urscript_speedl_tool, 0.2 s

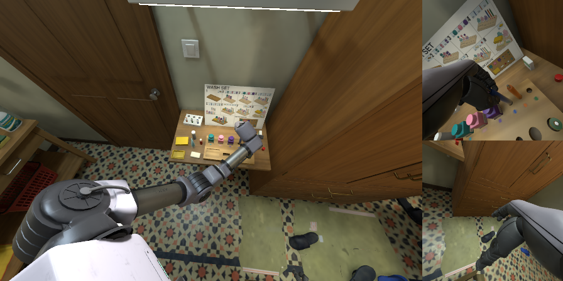R 310 772 -224, 0 100 0, 71 0 70, 96, tips 15 -12 123, 26 105 124, 5 106 125, -16 106 122, -40 102 103. L 186 714 451, 1 100 0, -16 0 -99, 8, tips 15 -34 124, 21 -59 125, 5 -56 125, -12 -43 56, -28 -40 51. Base. Head 45 60. Camera 856, 0 87 50, 100 0 0

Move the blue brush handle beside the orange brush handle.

speedl(in_tool([0.000, 0.000, 0.000, 0.00, 0.00, 0.00]), a=5) # right
rq_move(0) # right
set_thumb([0.000, 0.000, 0.000]) # right
set_index([0.000, 0.000, 0.000]) # right
set_middle([0.000, 0.000, 0.000]) # right
set_ring([0.000, 0.000, 0.000]) # right
set_little([0.000, 0.000, 0.000]) # right
speedl(in_tool([0.002, -0.008, 0.020, 0.02, 0.00, -0.09]), a=5) # left
rq_move(255) # left
set_thumb([0.000, 0.000, 0.000]) # left
set_index([0.000, 0.000, 0.000]) # left
set_middle([0.000, 0.000, 0.000]) # left
set_ring([0.000, 0.000, 0.000]) # left
set_little([0.000, 0.000, 0.000]) # left
set_base([0.000, 0.000, 0.00])
set_head([0.00, 0.00])
